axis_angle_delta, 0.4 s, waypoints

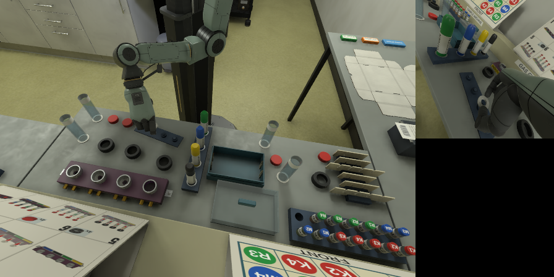R 105 -448 34, 0 0 -100, 86 -51 -1, 15, tips 22 32 129, 23 78 131, 8 53 78, -14 50 70. Base. Camera 572 -648 622, -38 43 -82, 73 68 2

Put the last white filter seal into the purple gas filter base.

position: 4.3 -3.7 3.7; rotation: -0.01 0.00 -1.00 8.9; gripper: 0.0; thumb: 0.0 0.3 -0.2; index: 0.1 -0.5 -0.2; middle: 0.0 0.0 0.0; ring: 0.0 -0.1 0.0
base: 0.0 0.0 0.0
